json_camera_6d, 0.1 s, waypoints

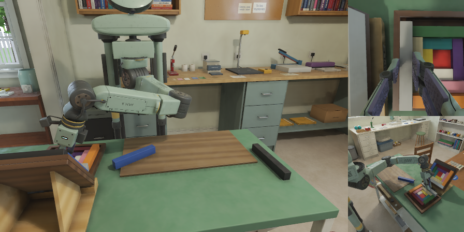R -367 150 668, -42 85 31, -9 -38 92, 24. Camera 450, -1 -93 -37
{"arm": {"position": [-0.367, 0.150, 0.668], "rotation": [-0.904, -0.356, -0.237, -0.092, -0.379, 0.921], "gripper": 0.024}}

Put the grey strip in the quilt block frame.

{"arm": {"position": [-0.367, 0.153, 0.669], "rotation": [-0.911, -0.343, -0.230, -0.092, -0.374, 0.923], "gripper": 0.018}}
